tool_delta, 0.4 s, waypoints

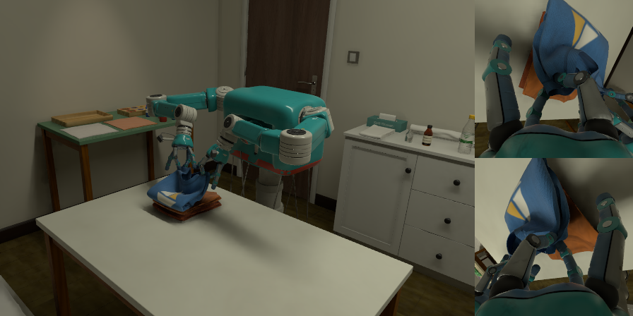R -204 524 1368, -4 87 -49, 63 41 66, 0, tips 0 -3 123, 75 0 122, 0 10 121, -76 0 121. L -100 521 1276, -48 87 -11, -75 -47 -46, 0, tips 0 9 121, 76 0 122, 0 -4 118, -75 0 122. Base. Camera 655, 1 33 94, 100 -3 0

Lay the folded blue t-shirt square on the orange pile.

R504522508514499495500t500520485i500500500m500473481r500500500 L496477511486504505500t500484489i500500500m500520485r499500499
